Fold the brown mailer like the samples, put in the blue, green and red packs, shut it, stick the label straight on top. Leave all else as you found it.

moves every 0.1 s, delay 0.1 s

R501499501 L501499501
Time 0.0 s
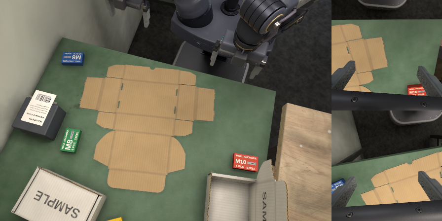C569 R473657387500600500593500463110e495594462 L551655339500600500593500463110e616595384

R501496501 L501497501
R501489501e500491499 L501490501e500491500
R501481500e500482499 L501481501e500482500
R501476500e500478499 L501476501e500478500
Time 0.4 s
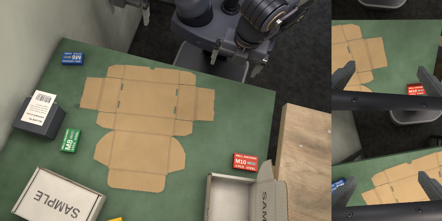C569 R473654387500600500593500463110e495593462 L551652339500600500593500463110e616594384

R501477501e500479500 L501476500e499479500
R501480501e500480500 L500480500e499480499
R500487501e500482499 L500487501e500482499
L501495501
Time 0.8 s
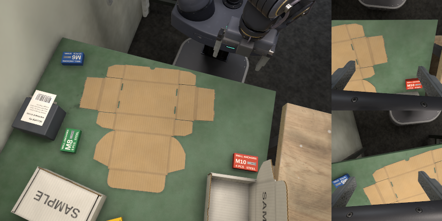C569 R473644387500600500593500463110e495582462 L551642339500600500593500463110e615583384

hold
hold
hold
hold
B499498501
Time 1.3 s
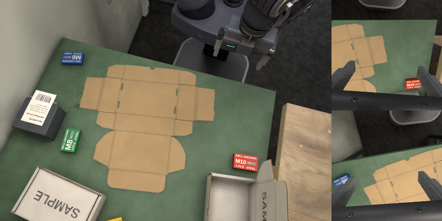C569 R473644387500600500593500463110e495581462 L551642339500600500593500463110e616582384

B495490503
B489477505
R499499503 B483465508
B479456511
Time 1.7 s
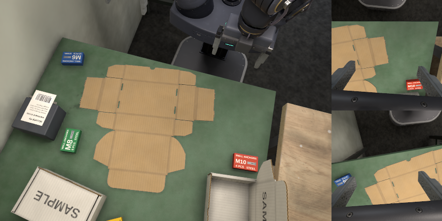C569 R471644389500600500593500464110e492581465 L550642342500600500593501464110e613582388

B476449513
B474445514
B474445513
B475447513
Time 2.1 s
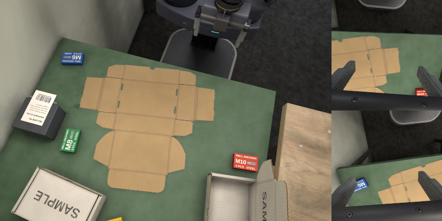C569 R456644403500600500594500467110e475581479 L537642359500600500594500467110e599582406

B478453512
B482461510
B486472507
B492485504
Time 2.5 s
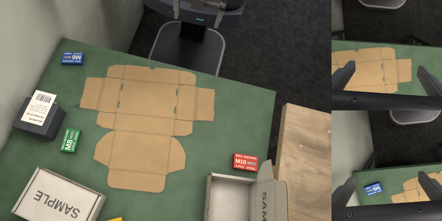C569 R442644416500600500596500470110e458581492 L524642374500600500596500470110e585582424

hold
hold
hold
hold
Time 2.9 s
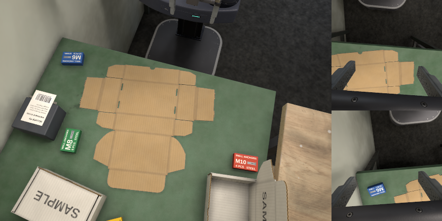C569 R440644418500600500596500471110e455581494 L522642376500600500596500471110e582582427

hold
hold
hold
R500510480497499501460 L503509487497508498460
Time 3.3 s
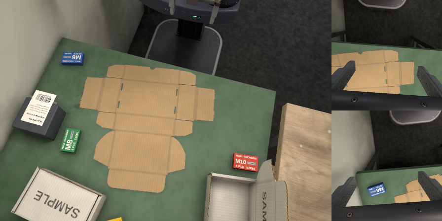C569 R440644418500600500596500471110e455581494 L522642377500600500596500471110e582582427

R499521459495498501460 L505519474495515497460
R499527449494497501460 L506525467494518496460
R499526451493497501500 L506524468493518496500
R499525452492497502500 L506522469493518496500
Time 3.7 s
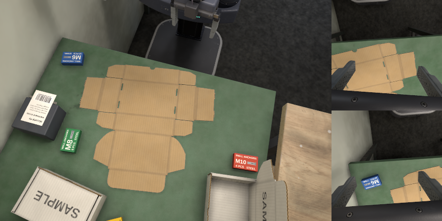C569 R439653401499600494597499474104e453582479 L524650365504600493587493452106e579585422

R499525452493498502460 L505521469493518496460
R499525451493498501460 L505522469493518496460
R499525451493497501460 L505523469493518496469
R499525451492497502460 L505522469493518496500
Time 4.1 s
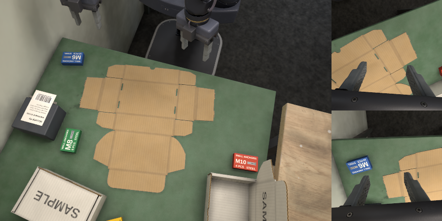C569 R439663383498599485597499477053e451585466 L525659353506598483573484434069e577587417

R499525452492498502461 L505522469494517496500
R499524452493498502500 L504521469494517496500
R498524451493497501500 L504522469493518496500
R498525450493497501500 L504523469493518496500
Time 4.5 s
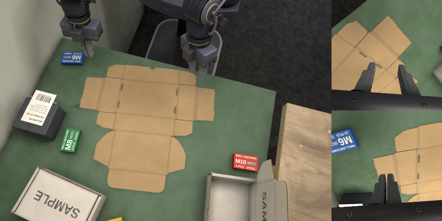C569 R438676358496597474598499482000e450596445 L527670337506595471549472417039e575592409

R498525452493497502500 L504522470494517496500
R500525450492497502500 L504521469493518496500
R499524451493498502500 L504521469493518496500
R499523452493498501500 L504521470493518496500
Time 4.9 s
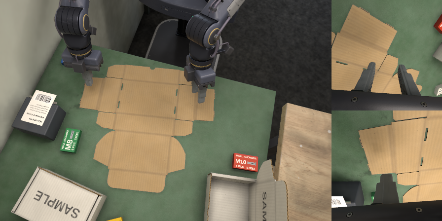C569 R437687337496594465599499486000e450609430 L529680324503592461523461411039e575598402

R499523455493497501500 L503522469494518496500
R499514472495498501500 L503522469494518497500
L503520472494516497500
R500497500 L503512484495510498500
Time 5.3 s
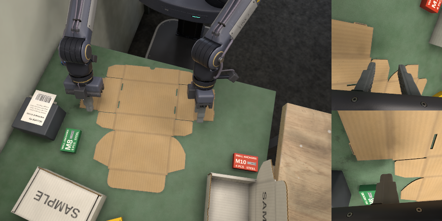C569 R436696322496591459599500489000e450620421 L530689311497589454500454411039e575604396

R500498501 L500503496
L501499500499501500500
hold
hold
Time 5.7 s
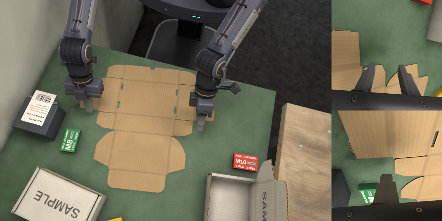C569 R436695322495591458599500489000e450620421 L530692307494587450490450414039e576607393

hold
hold
R501498501 L500498502
hold
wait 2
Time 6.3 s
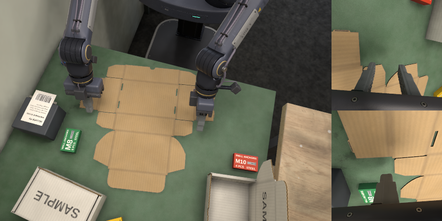C569 R437695322495591458599500489000e450620421 L530692307494587450490450414039e576607393

R500512502 L500512501
R501523502 L500523501
R501524502 L500524502
R501515502 L500515503
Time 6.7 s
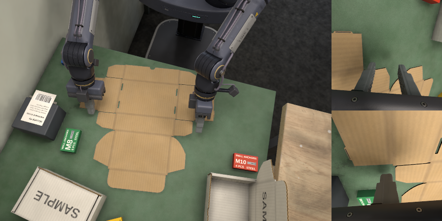C569 R437702322496591458599500489000e450622420 L530700307494587450490450414039e574609391

R503506505 L499506505
R506501510500501500500 L499501508
R512499519500503500500 L504499509500503500500
R518499528500506500500 L512499509500506500500
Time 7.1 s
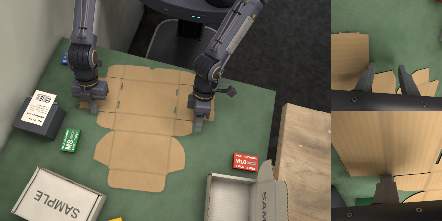C569 R438704325495591458599500488000e450621421 L530701309494587450490450414039e574609392

R522499533500508500500 L517499509500508500500
R523499535500508500500 L516499510500508500500
R522499534501508500500 L515499510500508500500
R519497530501507500500 L514497508500507500500
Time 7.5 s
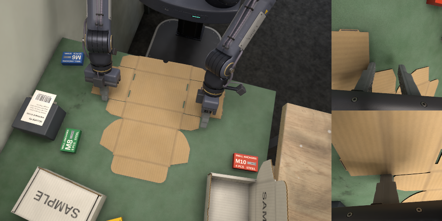C569 R448704339490590459597500477000e457608427 L537701313489587451480450416039e581606394

R508488515500504500500 L510488499500505500500
R498479499501501500540 L505479494
R506485495504500499540 L497483513498500501500
R521495498507500498540 L491491538496499502500
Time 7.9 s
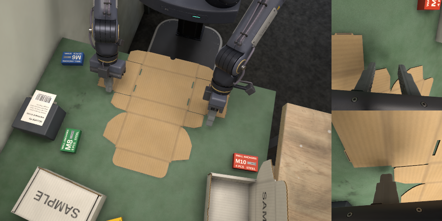C569 R451699343488591460596500472000e461601432 L540696313486586452475449417039e588605395

R529500501508500497540 L489496551495500502500
R530501501508500497540 L489496552494500501500
R529502501508500498540 L489497551494500501500e474474534
R527502501508500498540 L489497548495500502500e475480533
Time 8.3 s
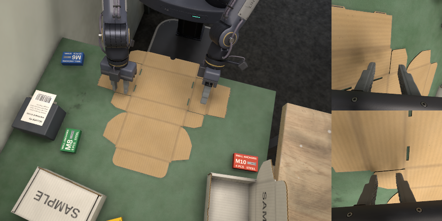C569 R464699343492596473596500472046e467604427 L535694337483581444477441423039e579590412

R527501501508500498540 L490498546496499502500e481484529
R526501501507500498540 L490498545496499501500
R527501501507500498535 L490498545495500501500
R528501501508500497500 L489498548495500502500
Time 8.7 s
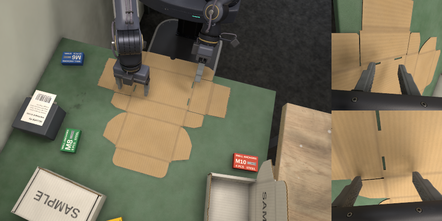C569 R476700343495599484596500472104e472608423 L531693356482577438478436427039e576584423

R529501501508500497500 L489498549495500502500
R530501501508500498500 L489499548495500502500
R527502501508500498500 L491505538495500501500
R521505501506500498500 L495516521
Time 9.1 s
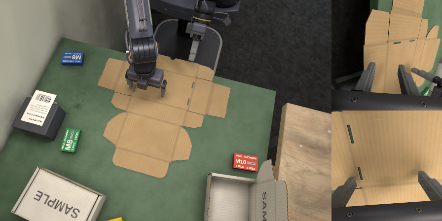C569 R488701343498600497596501472110e478614417 L526693376480571433480430432039e574583425

R514509501504500498500 L497525508
R507512501 L499530502e472517475
R502511501 L499525501
R499506501 L500512501
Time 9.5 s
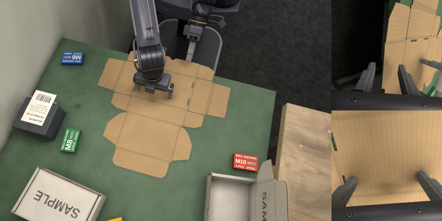C569 R492704343500600500596500472110e479617415 L525705377480571432480430432039e563589416

L500502501500500501500
L500500501
hold
hold
hold
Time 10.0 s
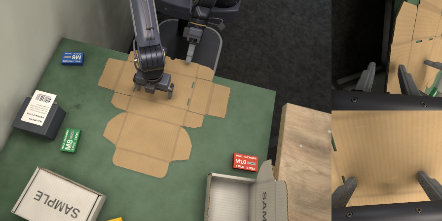C569 R492705343500600500596500472110e479617415 L525706378480571432480429432039e563590415

L500499500
L500499499
hold
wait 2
R499507501 L495500488500499500500
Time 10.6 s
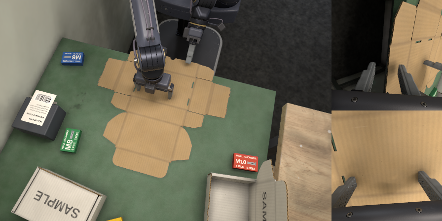C569 R492705343500600500596500472110e479617415 L525705377480571432480429432039e563590415

R499509501 L490499477
L492489480
L496476489501500499500
R499510501 L498470490503499498500
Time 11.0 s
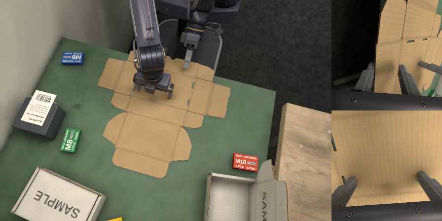C569 R492704343500600500596500471110e479618415 L523701370481572433480430431040e566588418

L496472486506499498500
L495478482509500498500
L493483480510500498500e512498502
L492487477511500497500e514504487
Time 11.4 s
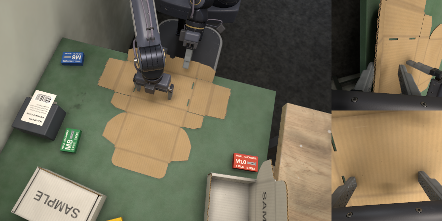C569 R492705343500600500596500471110e480618415 L521692363484580443478440423041e571584424

L491490474512500497500
L492495474513500497500
L492500477512500497500
L496503490513500497500
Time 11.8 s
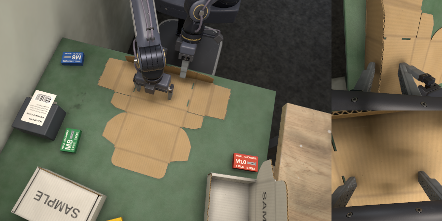C569 R492705342500600500595500470110e480618415 L518690353489590459476457413040e575589413

L501504508515500496485
L504506517517500496500
L505508518518500495500
L504510516518500495500
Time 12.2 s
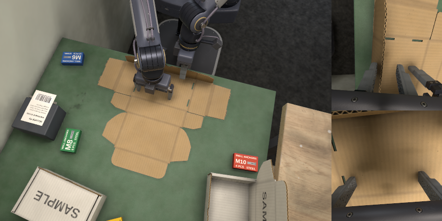C569 R492705342500600500595500470110e480618415 L519692357494597479474478406027e576593408

L504511515518501495500
L503508511513500497500
L501503506506500498500
hold
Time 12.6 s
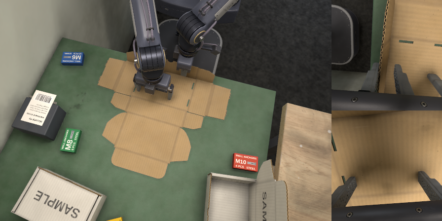C569 R492705342500600500595500470110e480618415 L520696362499600500473500404025e576598402

L499500501500500500474
hold
hold
hold
hold
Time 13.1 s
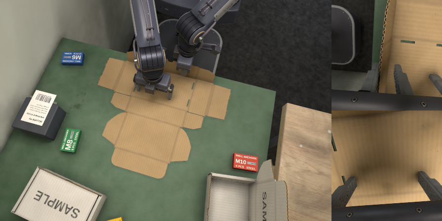C569 R492705342500600500595500470110e480618415 L520696362500600501473500404019e575598402

hold
hold
hold
R499489502
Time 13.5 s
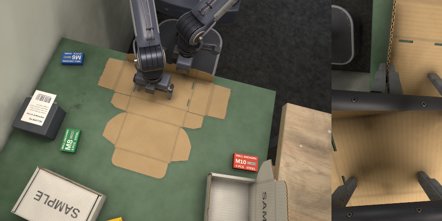C569 R492705343500600500596500471110e480618415 L520696362499600499472499404003e575598402

R498470504500499499460 L502499504
R492462509498499495460 L505496512499500500500
R484470517497499491460 L507493521498500500500
R476481524496500486500 L507491526497500500500
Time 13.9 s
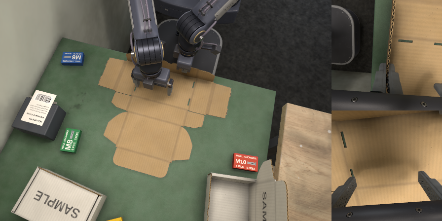C569 R491695344503600499596497472110e477612419 L521695363499600499472499404002e577597403

R472488527495500483462 L507491526498500500500
R470491528495500483500 L507491525498500501500
R471491528495500483500 L508491525498501501500
R471491529495500482500 L508491526498501500500
